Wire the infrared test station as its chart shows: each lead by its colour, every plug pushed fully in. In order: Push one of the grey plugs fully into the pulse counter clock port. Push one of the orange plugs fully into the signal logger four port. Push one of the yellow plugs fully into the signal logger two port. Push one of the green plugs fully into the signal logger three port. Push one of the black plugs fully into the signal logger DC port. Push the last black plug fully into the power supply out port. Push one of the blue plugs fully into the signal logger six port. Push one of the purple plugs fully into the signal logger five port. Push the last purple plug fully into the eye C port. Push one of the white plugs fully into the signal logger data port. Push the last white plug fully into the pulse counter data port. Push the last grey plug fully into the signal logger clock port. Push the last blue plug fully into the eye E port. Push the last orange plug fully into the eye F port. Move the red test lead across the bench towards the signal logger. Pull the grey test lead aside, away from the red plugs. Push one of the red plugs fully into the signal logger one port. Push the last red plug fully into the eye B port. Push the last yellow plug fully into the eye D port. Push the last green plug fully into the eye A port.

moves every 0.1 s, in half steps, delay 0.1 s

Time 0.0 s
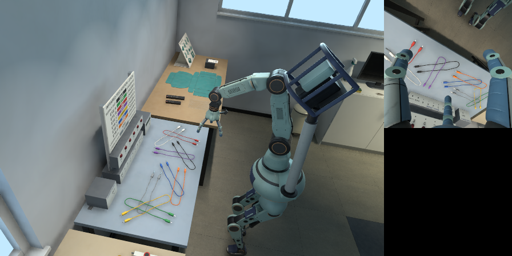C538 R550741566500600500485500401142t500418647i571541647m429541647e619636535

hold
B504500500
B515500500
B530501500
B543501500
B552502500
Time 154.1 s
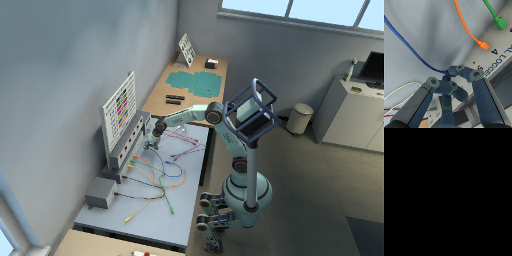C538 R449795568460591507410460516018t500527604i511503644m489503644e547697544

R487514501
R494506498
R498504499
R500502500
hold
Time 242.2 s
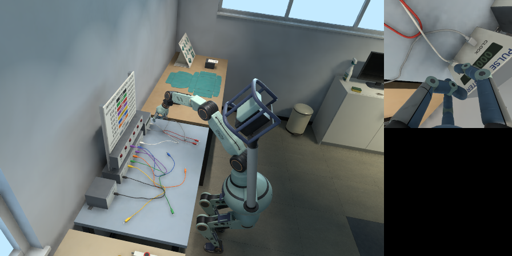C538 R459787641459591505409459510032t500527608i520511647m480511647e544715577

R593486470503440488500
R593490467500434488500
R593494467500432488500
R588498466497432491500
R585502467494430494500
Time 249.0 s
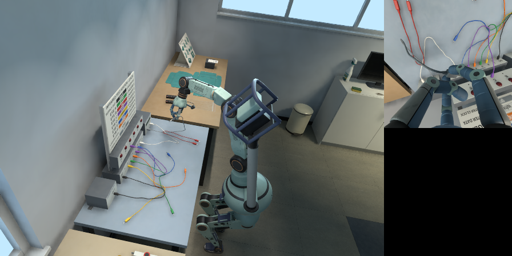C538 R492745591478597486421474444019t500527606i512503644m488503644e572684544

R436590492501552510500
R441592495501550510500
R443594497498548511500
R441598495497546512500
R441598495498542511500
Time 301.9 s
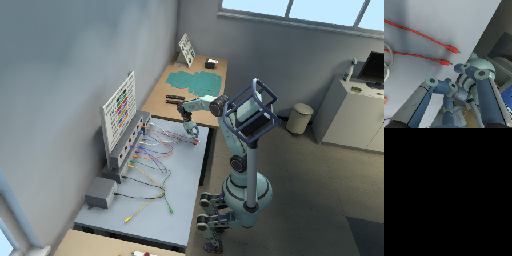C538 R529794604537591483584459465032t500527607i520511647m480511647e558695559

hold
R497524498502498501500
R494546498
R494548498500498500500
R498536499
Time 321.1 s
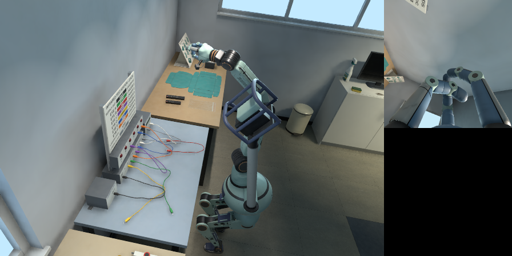C538 R504621571419509558492400504010t500526604i506503642m494502641e614679537

R491616503490494475500
R489614502490494472500t500499499
R486616503488494471500t500499498
R485614505488492471500
R485614505488492471500t500500499
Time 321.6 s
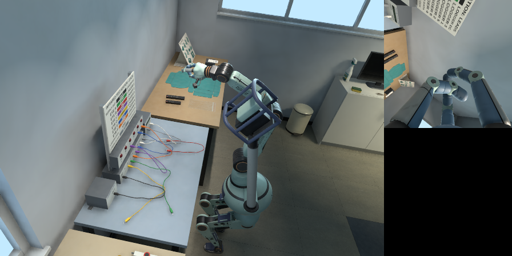C538 R501654572421532553469405512010t500526605i506503642m494502641e623680528

R485614505488492471500
R482614505488490471500
R482616505488490471500t500500501
R482614505487490472500t500500502
R484612506487488472500
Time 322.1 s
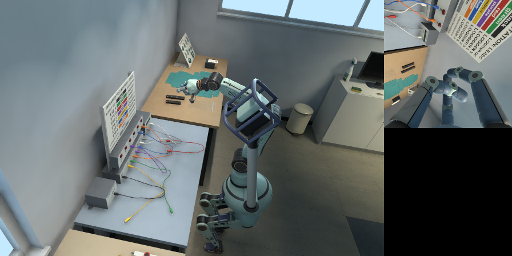C538 R497686573429557542445419517010t500526604i506503642m494502641e619680522

R484614506487488472500
R482612505486488474500t500500498
R484614506486486474500
R484616506486486477500
R484614506486488477500
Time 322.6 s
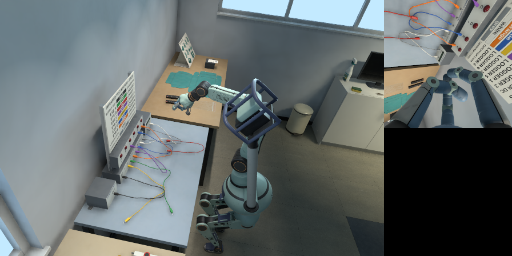C538 R493715574441576527426435519010t500526605i506503642m494502641e607678523

R484616506486488477500
R487616506487488480500t500500501
R490608505489490484500
R493592503492492490500t500500502
R497572501496496495500t500500502
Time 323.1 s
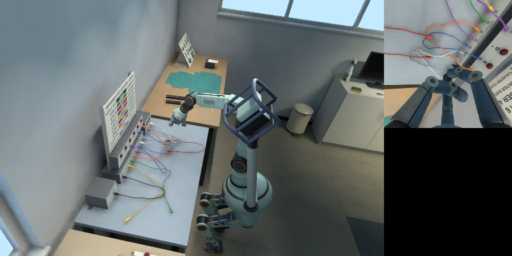C538 R489750576457590510412455516010t500526604i506503642m494502641e591679530

R499548502
R500526500t500500498
hold
hold
hold
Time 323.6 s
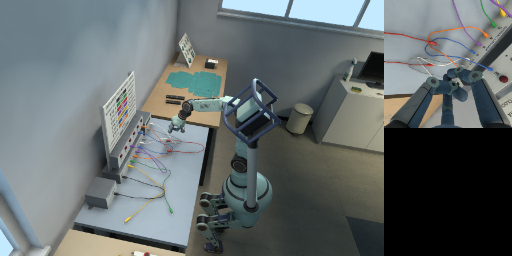C538 R488762576458591508411458515010t500526604i506503642m494502641e587679532

Ri499500502m501502502
Rt500500501i510506504m490508505
hold
Rt500500502m491506503
Rt500500502i508505501m492504501
hold
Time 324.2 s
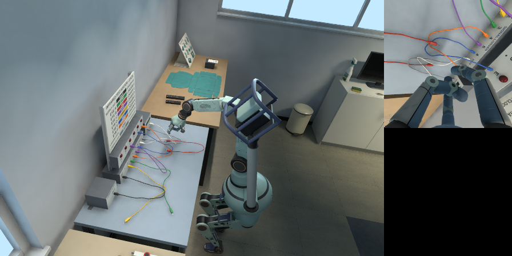C538 R488762576458591508411458515024t500526605i514508646m486509646e587679532

Rt500500499i504502501
Rt500500498
Rt500500498
hold
hold
R522508510501500498500t500500501
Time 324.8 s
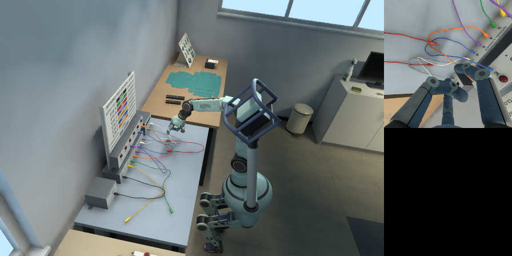C538 R488762576458591508411458515032t500526604i520511647m481511646e587679532

R547520523503500495500
R562534544505500492500t500500502
R565550565509500487500t500500502
R560560577510502485500
R556566579509502487500t500500502
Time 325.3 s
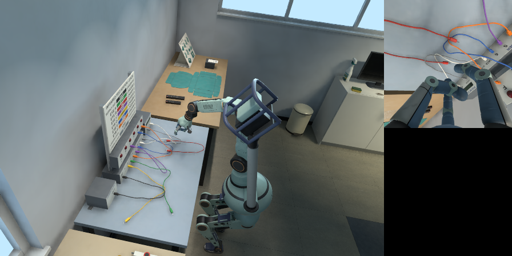C538 R502771587465593512408464513032t500527606i520511647m480511646e588679531

R554572580509502487500
R548576576511502486500
R539578561510502488500
R527572543508500491500
R516558527
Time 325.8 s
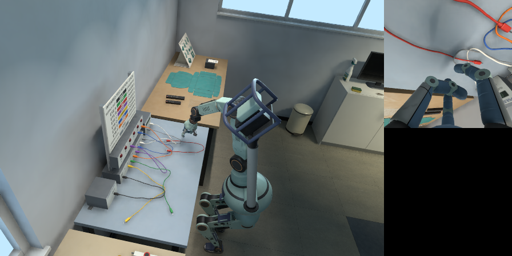C538 R515791606476595519404473512032t500526608i520511647m480511646e578682539

R507538512
R503518502
R500508500
hold
R500500500
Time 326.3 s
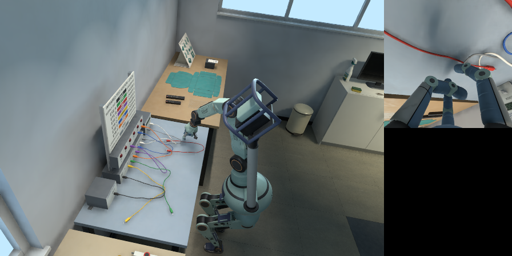C538 R516798609477595521404474512032t500527608i520511647m480511646e574684544

hold
hold
R496516502
R493532503
R494530501
R497518501
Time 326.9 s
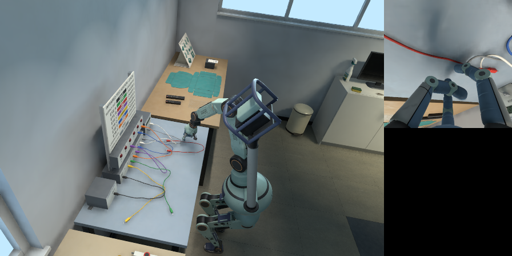C538 R516801609477595521404474512032t500527608i520511647m480511646e572685546

R500508500
R502506501
R507504500
R514502500
R529502500
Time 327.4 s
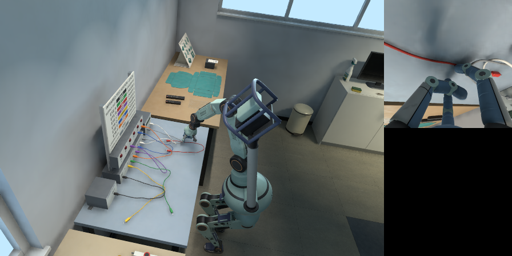C538 R516804609477595521404474512033t500527608i520513647m480511646e570685547

R543502499
R550502499
R552502497
R549502498
R549502498
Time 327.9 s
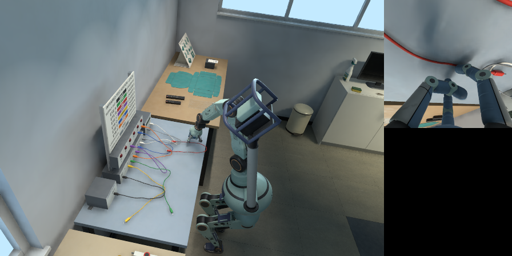C538 R527804609476595521404474512033t500527608i519514647m480511646e575683544

R549502498
R549502498
R549502498
R550500499
R550500499
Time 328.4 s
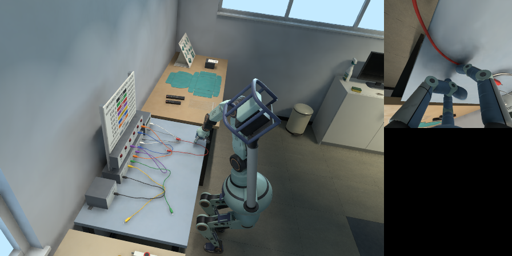C538 R540804608476595521404474512033t500527608i520513647m480511646e579682541

R544500498
R527494498
R507486500
R493470500498500499500
R478456498495498504500
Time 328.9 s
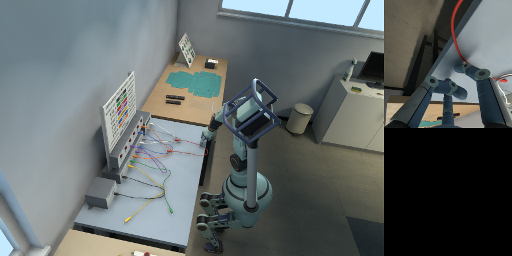C538 R549803608477595521404474512032t500527608i520511647m480511646e581681537

R449454491491494511500
R422460485485490516500
R414476485484490518500
R420490487485490516500
R444502490490492512500
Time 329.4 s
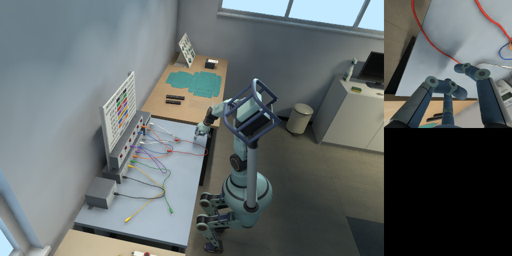C538 R533792605466594510407465509032t500526608i520511647m480511646e582680536

R466508494494496510500
R485508497496498507500
R494504498
hold
R500500500
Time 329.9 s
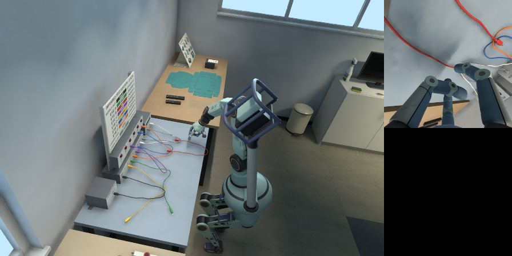C538 R525793603460591503409460508032t500527608i520511647m480511646e579682540

hold
hold
R479490503500498500500
R456482510500494500500
R432478513500492500500
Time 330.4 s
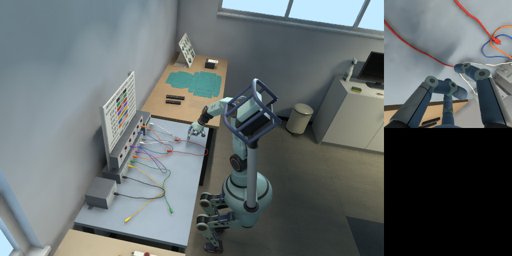C538 R523792603459591503409459507032t500527608i520511647m480511646e579682541

R418478516500492500500
R424496515500492500500
R438518512499492502500
R461528508
R486526503502498501500
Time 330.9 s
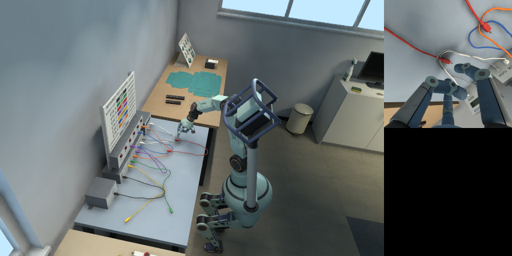C538 R504790607460592499408460500032t500527608i520511647m480511646e571685549

R497516501
R500506500
hold
hold
hold
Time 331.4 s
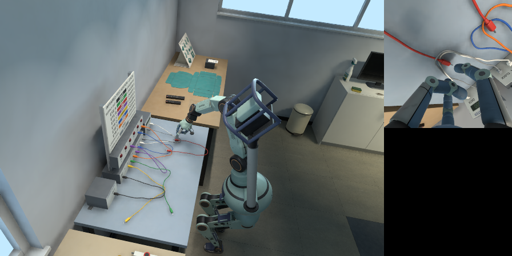C538 R502794608460591500409460499032t500527608i520511647m480511646e569687551

Ri493496500m506497501
Ri494497501
Ri494497501m506497501
Ri492496499m507496500
Ri491495498m508495499
Rm508495498
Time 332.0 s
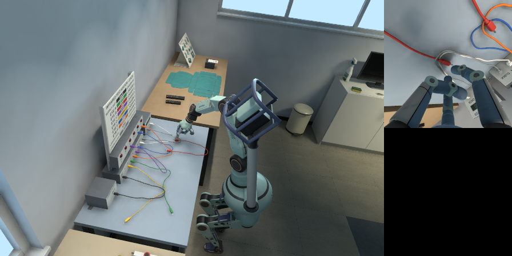C538 R502794608460591500409460499023t500527608i513508648m487508647e569687551

Ri495497498
hold
hold
R523502498500502500500
R547508494498506499500t500500497
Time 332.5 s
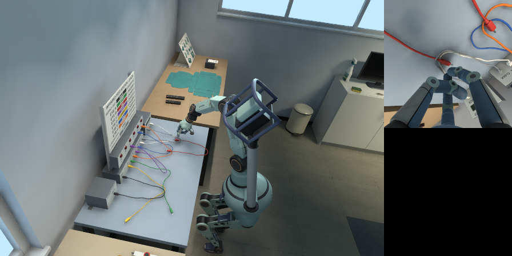C538 R502794608460591500409460499012t500526608i507504646m493503646e569687551

R556522498499512497500
R551536502502516494500t500500497
R532538502499512494500
R513532499499506497500
R503524499
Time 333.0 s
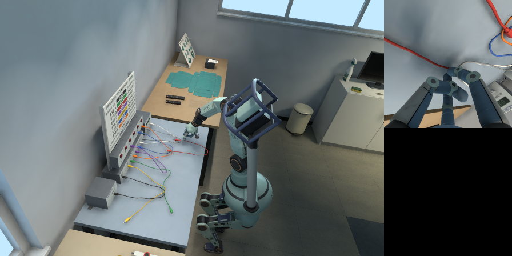C538 R514801607462593503408462509012t500527604i507503646m493503646e571685550

R501516498t500500501
R500510500
R500508500t500500502
R507504500
R516502498t500500499m503500499
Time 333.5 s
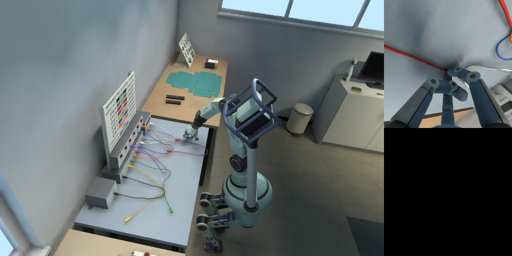C538 R515805607463593504408462509012t500527606i507504646m493504646e570686552

R524502496t500500497m504499498
R534502496m505498498
R538502496m505496497
R537502495t500499500m504497498
R537502495t500500501i497498499m501499499
